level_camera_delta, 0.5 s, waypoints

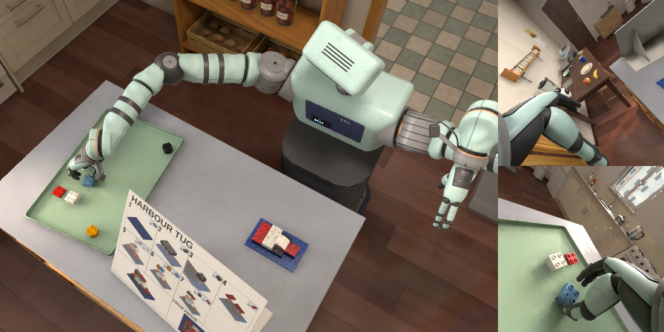R -486 1155 653, 0 100 1, -100 0 9, 42, tips 13 12 104, 18 66 105, 3 67 105. L 419 864 420, 0 100 0, 28 0 96, 81, tips 13 10 103, 18 -89 104, 3 -90 105. Base. Camera 1199, 0 86 51, 100 0 0

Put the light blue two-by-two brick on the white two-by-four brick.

R498521501499500500501t500500500i500499500m500499500 L500500500t500500500 B500500500
